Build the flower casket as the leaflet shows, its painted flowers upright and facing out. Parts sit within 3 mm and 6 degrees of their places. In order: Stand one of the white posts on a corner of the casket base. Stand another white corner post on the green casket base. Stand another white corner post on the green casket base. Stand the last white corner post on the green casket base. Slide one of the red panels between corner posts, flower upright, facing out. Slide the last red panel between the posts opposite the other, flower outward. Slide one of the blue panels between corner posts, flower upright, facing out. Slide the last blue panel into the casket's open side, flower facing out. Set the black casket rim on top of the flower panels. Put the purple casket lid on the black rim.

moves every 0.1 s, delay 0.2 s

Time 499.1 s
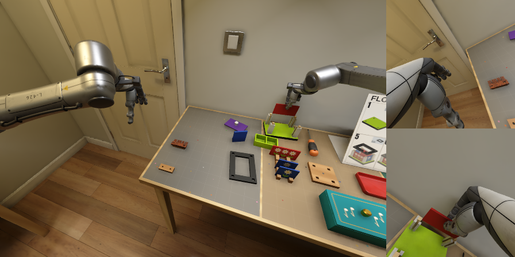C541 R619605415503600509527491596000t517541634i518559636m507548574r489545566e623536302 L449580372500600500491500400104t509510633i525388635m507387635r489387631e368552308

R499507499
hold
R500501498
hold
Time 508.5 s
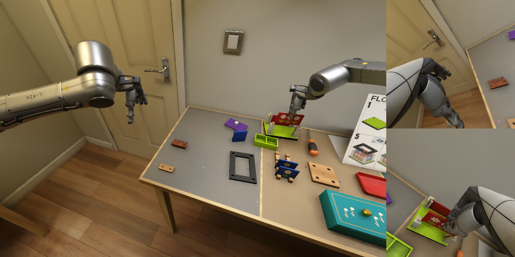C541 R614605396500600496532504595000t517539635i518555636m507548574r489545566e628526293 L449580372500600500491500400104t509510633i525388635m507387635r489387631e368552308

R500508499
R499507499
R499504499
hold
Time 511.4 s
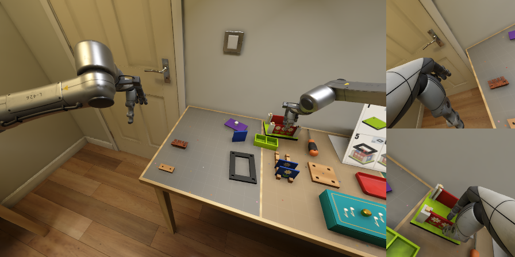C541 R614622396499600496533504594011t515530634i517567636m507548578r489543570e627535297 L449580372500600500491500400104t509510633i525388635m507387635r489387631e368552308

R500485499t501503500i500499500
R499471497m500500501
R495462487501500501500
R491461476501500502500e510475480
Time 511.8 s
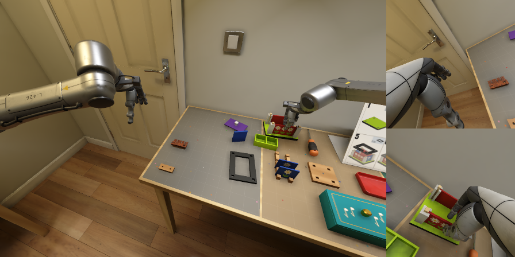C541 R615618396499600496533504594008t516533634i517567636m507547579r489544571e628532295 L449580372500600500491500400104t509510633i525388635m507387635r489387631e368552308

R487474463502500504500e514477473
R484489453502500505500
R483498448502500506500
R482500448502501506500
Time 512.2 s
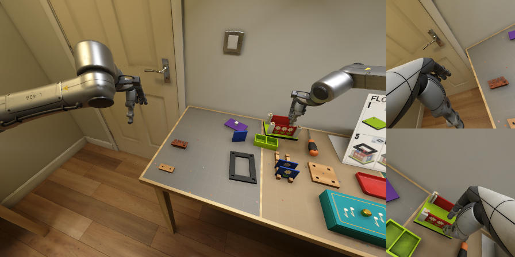C541 R610606385495600500533502594008t516534634i517567636m507547580r489544571e635522283 L449580372500600500491500400104t509510633i525388635m507387635r489387631e369552308

R481501447502501506500
R481500448502500506500
R481501448502500506500
R482505450502500506500
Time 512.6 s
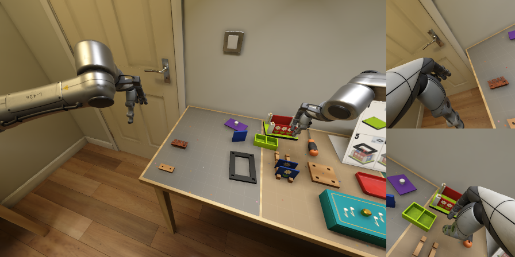C541 R601605361486599505534500594008t516534634i517567636m507547580r489544571e642520266 L449580372500600500491500400104t509510633i525388635m507387635r489387631e368552308

R486515461501500505500e506502483
R491525475500500503500
R495530488
R498530495
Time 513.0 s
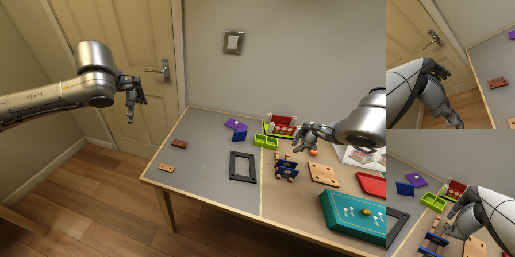C541 R594612345480598508534499594008t516534634i517567636m507547580r489544571e645521258 L449580372500600500491500400104t509510633i525388635m507387635r489387631e369553309

R499527498
R499522498
R500512498
R500504499
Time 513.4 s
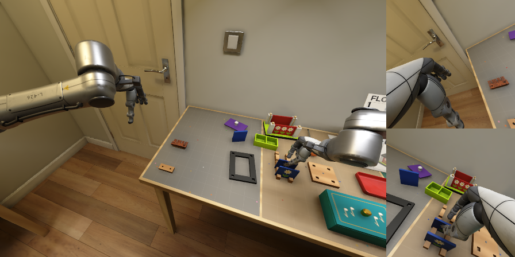C541 R594624344479597508534500594008t516534634i517567636m507547580r489544571e645526263 L449580372500600500491500400104t509510633i525388635m507387635r489387631e368553309

hold
hold
Rt500501500i500498500
Rt501505500i501494500
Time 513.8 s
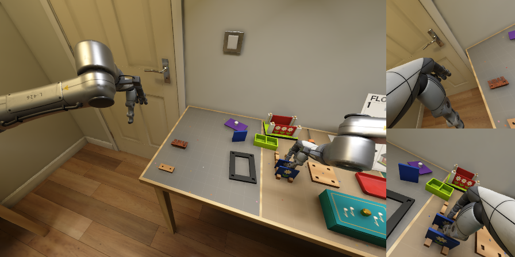C541 R594625344479598508534500594007t516534634i517567636m507547580r489544571e645526263 L449580372500600500491500400104t509510633i525388635m507387635r489387631e369553309

hold
Rt501505500i501494500
Rt500504500i500494500
Rt500504500i500494500
Rt500502500i500497499
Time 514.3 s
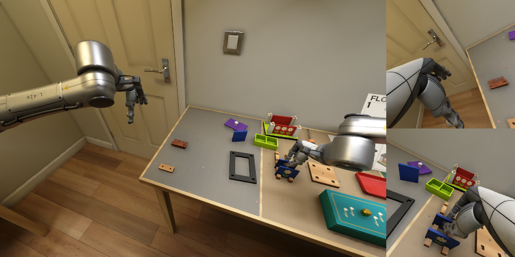C541 R594625344479598508534500594000t517539634i518560636m507547580r489544571e645526263 L449580372500600500491500400104t509510633i525388635m507387635r489387631e369553309

R499497499t500504499i501494498m500500499r500500499
R499493499t501505498i501496498m500500497r500500497
R500483499m500500496
R500471499t501506498i500499499r500500497
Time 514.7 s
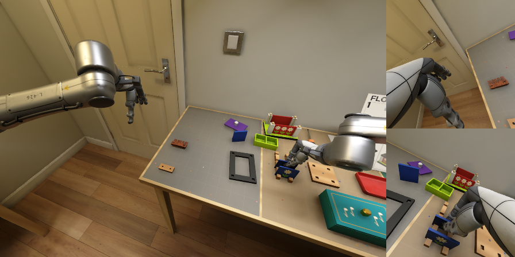C541 R594624344479598507534500594000t516538635i518556636m507547579r489544570e645526263 L449580372500600500491500400104t509510633i525388635m507387635r489387631e368553309

R499459499m500500497r500501498
R499452502500502500500e499484486
R500460514500510500500e495487504
R501474527501518500500e490491525
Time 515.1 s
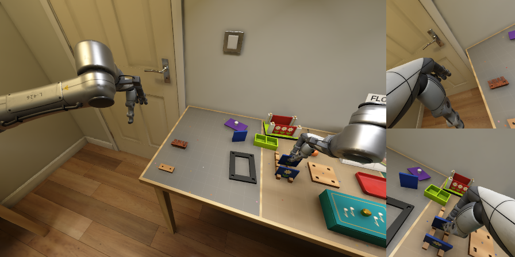C541 R594608344480598508536500593000t516538635i518555635m507548575r489544566e645520256 L449580372500600500491500400104t509510633i525388635m507387635r489387631e368553309

R502488536501524500500e484494541
R503496540501527499500
R503499540501528499500
R503499540501528499500
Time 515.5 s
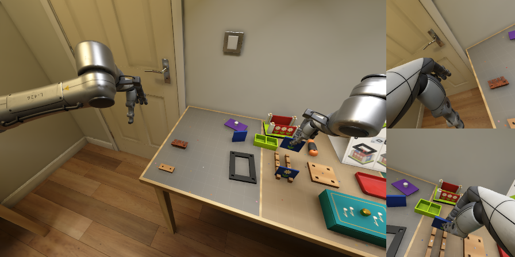C541 R596601359483597515564499577000t516538635i518555635m507547574r489545566e640517270 L449580372500600500491500400104t509510633i525388635m507387635r489387631e369553309

R503500540501528498500
R503500540501528498500
R502500541501528498500
R502500541501528498500
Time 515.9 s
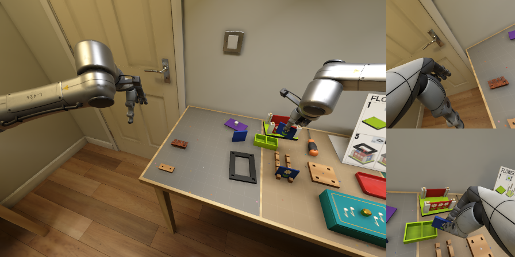C541 R598601374490598520587498549000t516538635i518555635m507547574r489545566e628519290 L449580372500600500491500400104t509510633i525388635m507387635r489387631e369552309

R503500541501528498500
R503500541501528498500
R503501541501528498500
R503502539501526498500
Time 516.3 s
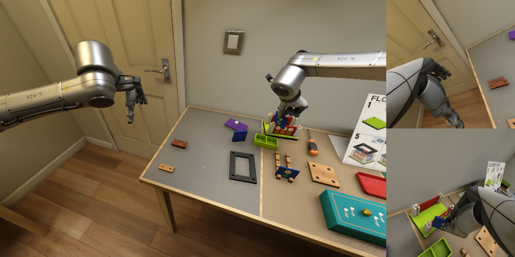C541 R600600394502598522600497505000t516538635i518555635m507547574r489545566e612525309 L449580372500600500491500400104t509510633i525388635m507387635r489387631e369552308

R502507529501520498500
R501512518501513498500
R502509507501507499500
R502503501
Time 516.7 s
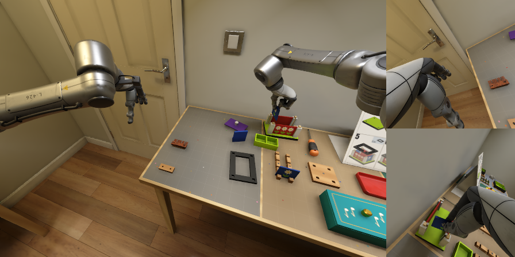C541 R602602407510598520597495476000t516538635i518555635m507547574r489545566e592535322 L450580372500600500491500400104t509510633i525388635m507387635r489387631e369552308

hold
hold
hold
hold
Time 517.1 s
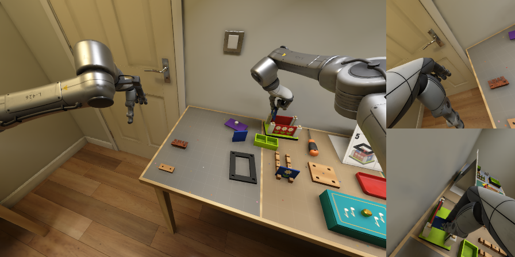C541 R602604408511597520596495472000t516538635i518555635m507547574r489545566e591536323 L449580372500600500491500400104t509510633i525388635m507387635r489387631e369552308

R501500498
R501500498
hold
hold
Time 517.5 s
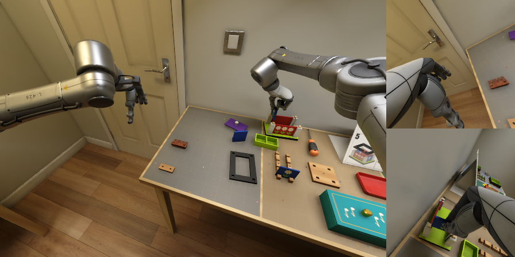C541 R602604408511597520596495472000t516538635i518555635m507547574r489545566e591536323 L449580372500600500491500400104t509510633i525388635m507387635r489387631e369552308

R503499497502502505500
R506500496504504510500
R506500496503504508500
R503501497
R500500499500500501500
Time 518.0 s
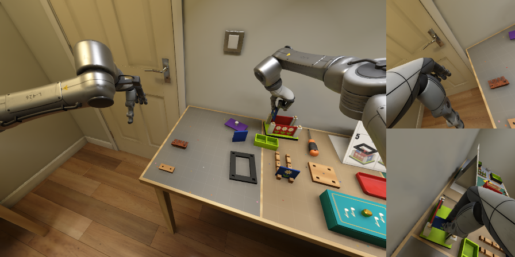C541 R603605408503597523595505468000t516538635i518555635m507547574r489545566e595536321 L449580372500600500491500400104t509510633i525388635m507387635r489387631e368552308

hold
hold
hold
hold
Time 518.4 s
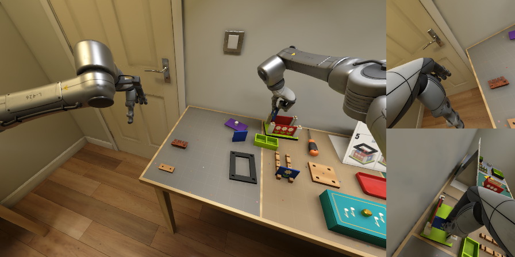C541 R603605408502597523595505468000t516538635i518555635m507547574r489545566e595537321 L450580372500600500491500400104t509510633i525388635m507387635r489387631e369552308

hold
R500499498
R500498498
hold
hold
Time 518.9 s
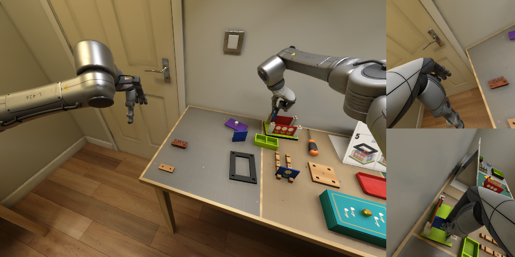C541 R603605408502597523595505468000t516538635i518555635m507547574r489545566e595536321 L449580372500600500491500400104t509510633i525388635m507387635r489387631e369552308

hold
R500500498
R500502498
R501504498
R501506499
R500508499
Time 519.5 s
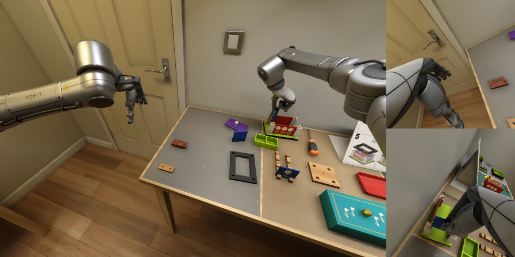C541 R603605408502597523595505468000t516538635i518555635m507547574r489545566e595537321 L449580372500600500491500400104t509510633i525388635m507387635r489387631e369552308

R500508498
R500504498
hold
hold
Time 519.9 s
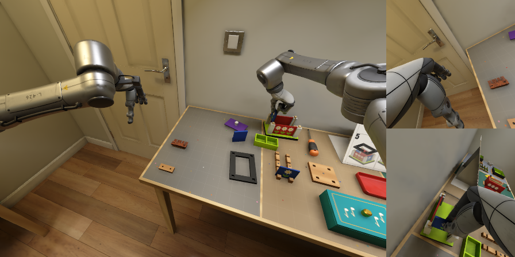C541 R603609408502597523595505468000t516538635i518555635m507547574r489545566e595539321 L449580372500600500491500400104t509510633i525388635m507387635r489387631e369552308

R500507498
R500515498
R500521499
R500522499
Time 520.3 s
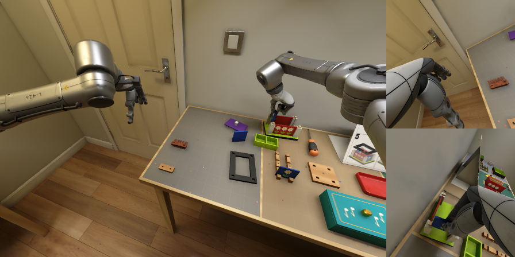C541 R603611408502597523595505468000t516538635i518555635m507547574r489545566e595541322 L450580372500600500491500400104t509510633i525388635m507387635r489387631e369552308

R500522498
R500518498
R500510498
hold
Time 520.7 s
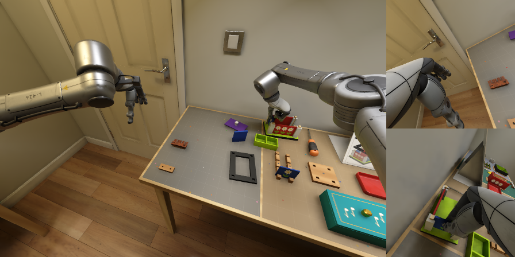C541 R603621408502597523595505468000t516538635i518555635m507547574r489545566e594546322 L449580372500600500491500400104t509510633i525388635m507387635r489387631e369552308

hold
hold
Rt501505499r500500499
Rt500502499i500500501
Rt500499500r500500501
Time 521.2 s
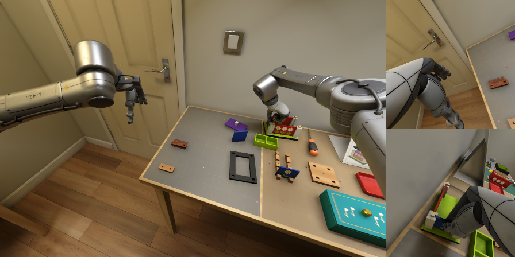C541 R603623408502597523595505468000t516538635i518555635m507547574r489545566e594547322 L449580372500600500491500400104t509510633i525388635m507387635r489387631e369552308

Ri500501500r500500501
Rt500499500
Rt500499500
Rt499497500i499502501
Rt499494500i499506501m500500502r500500501
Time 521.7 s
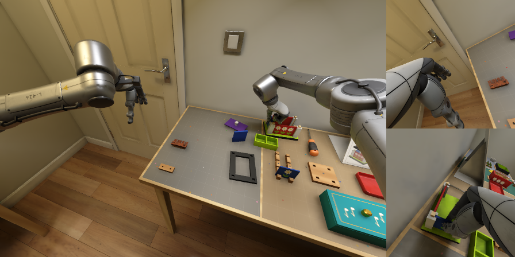C541 R603623408502597523595505468000t516537635i518557636m507547574r489545567e594547322 L449580372500600500491500400104t509510633i525388635m507387635r489387631e369552308

Rt499493500i499511500m500500504r500499503
Rt499496499i499508499m500500504r500499504
Rt500499499
Rt501502500m500500502
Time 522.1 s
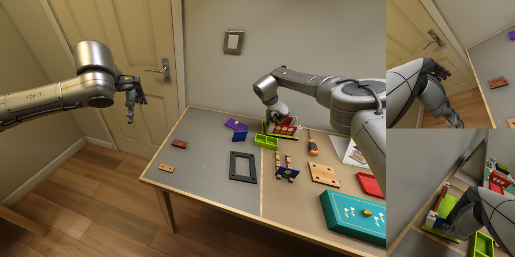C541 R603623408502597523595505468010t515530635i517565636m507547577r489544569e594547322 L449580372500600500491500400104t509510633i525388635m507387635r489387631e369552308

R500497499r500500501
R500486499t500503500
R500472497t500503500
R499462490500505500500
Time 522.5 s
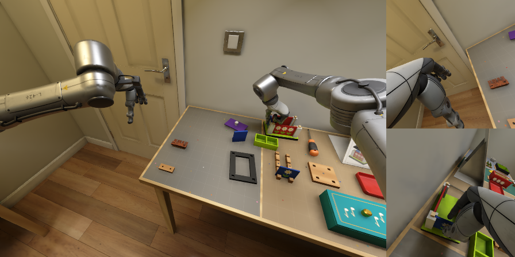C541 R603622408502597523595505468010t515532634i516567636m507548580r489544571e594545322 L449580372500600500491500400104t509510633i525388635m507387635r489387631e369552308

R497459481500511500500
R495473470499518500500
R494489460499524499500
R493498457499527499500
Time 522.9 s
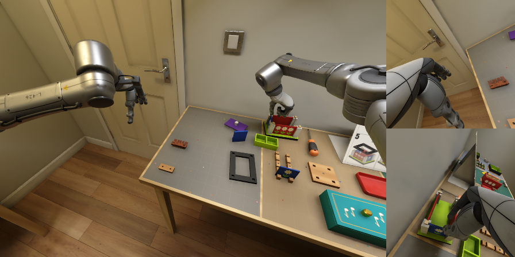C541 R602607403505597523591505458007t516534634i516567636m507548580r489544571e598536320 L449580372500600500491500400104t509510633i525388635m507387635r489387631e369552308

R492500456498528500500e506500497
R492500455498528500500e505495497
R493499456498528500500e504489496
R493499456498528500500e503486496
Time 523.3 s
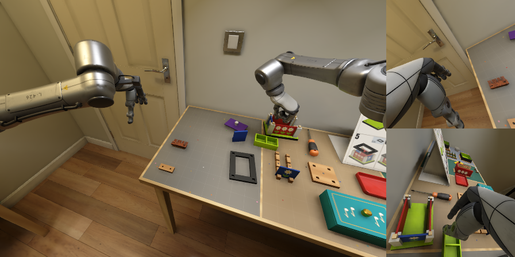C541 R598606382515597518564504423007t516534634i516567636m507548580r489544571e603533317 L449580372500600500491500400104t509510633i525388635m507387635r489387631e369552308

R493499456498529500500e505486494
R494500456498529500500e512493491
R494500456498528501500e518500489
R494500456498528501500
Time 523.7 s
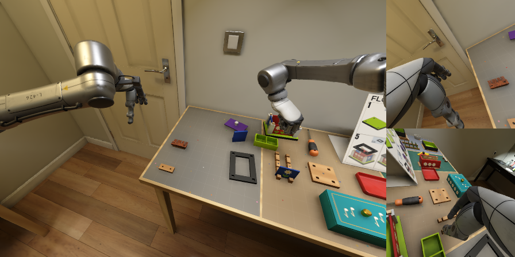C541 R596605366521597511532503405007t516534634i516567636m507548580r489544571e607527312 L450580372500600500491500400104t509510633i525388635m507387635r489387631e369552308

R494500456498528501500
R494502457498528501500
R494505459498526501500
R496515469498520501500
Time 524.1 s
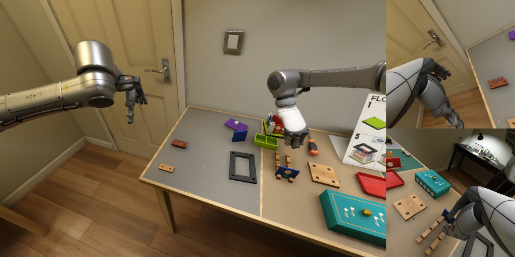C541 R592605347523597500492502400007t516534634i516567636m507548580r489544571e618527304 L449580372500600500491500400104t509510633i525388635m507387635r489387631e369552308

R498525480498513501500
R499530490499507501500
R499530496
R499527498
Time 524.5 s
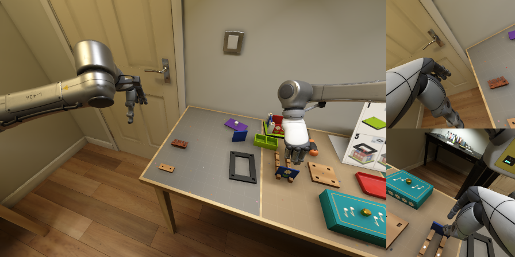C541 R590615336521597493467500406007t516534634i516567636m507548580r489544571e624532300 L449580372500600500491500400104t509510633i525388635m507387635r489387631e368552308

R500522498500500500500
R500512498e496506505
R500503499
hold
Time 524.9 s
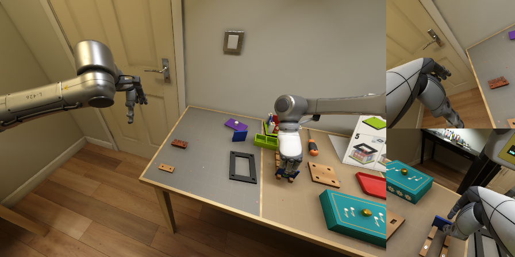C541 R590624335521597492466500406007t516534634i516567636m507548580r489544571e623537302 L449580372500600500491500400104t509510633i525388635m507387635r489387631e369552308

hold
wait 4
R499499500
hold
hold
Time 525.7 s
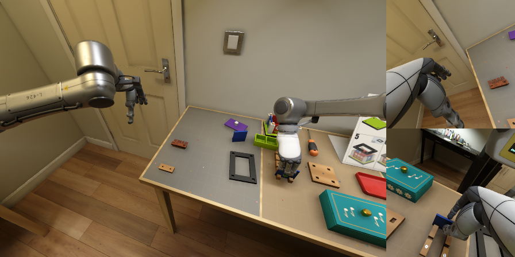C541 R590625335521597492466500406007t516534634i516567636m507548580r489544571e623537302 L449580372500600500491500400104t509510633i525388635m507387635r489387631e369553308

hold
Rt501503500i501496500
Rt501505500i501495500
Rt501505500i501495500
Rt501504500i500495500
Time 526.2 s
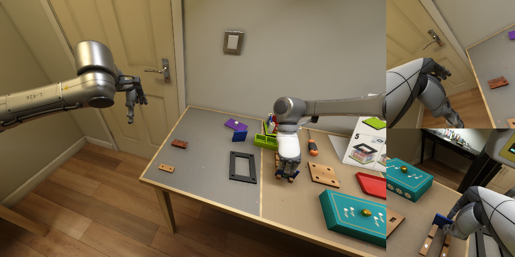C541 R590625336521597492466500406002t516538634i517563636m507548580r489544571e623537302 L449580372500600500491500400104t509510633i525388635m507387635r489387631e369553308

Rt501504500i500495500
Rt501504500i501494500
Rt500501500
Rt500504499i501495498m500499499r500500499
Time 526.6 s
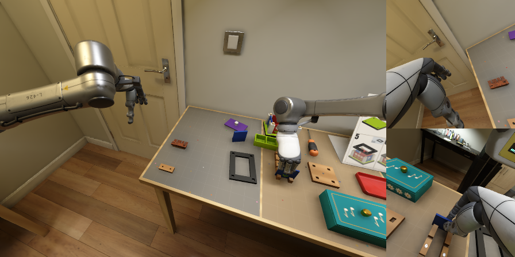C541 R590625336521597492466500406000t517541635i517560636m507548580r489544571e623537302 L449580372500600500491500400104t509510633i525388635m507387635r489387631e369553308

R501499499t500504498m500500497r500500497
R501497499t501508498i500494498m500500496
R500489499r500500497
R499477499t501506499i501493498m500500497r500501497
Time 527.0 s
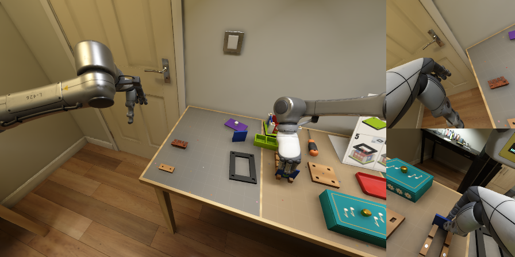C541 R590624335521597492466500406000t517542634i517559636m507547576r489544569e623536302 L449580372500600500491500400104t509510633i525388635m507387635r489387631e368553308

R500464499
R501454499
R504455506499494500500
R511467518499486500500
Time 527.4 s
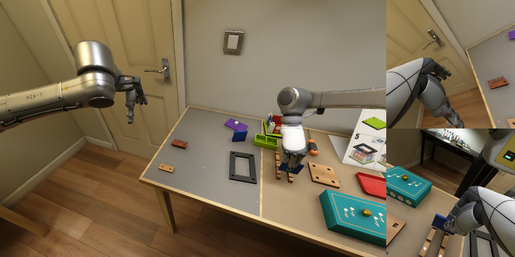C541 R591608336521597493467500406000t517542635i517559636m507547574r489545566e625529299 L449580372500600500491500400104t509510633i525388635m507387635r489387631e369553308

R517482529499479500500
R520494534499475499500e474493521
R521499536499473499500e470490522
R522499535499473499500e473494519
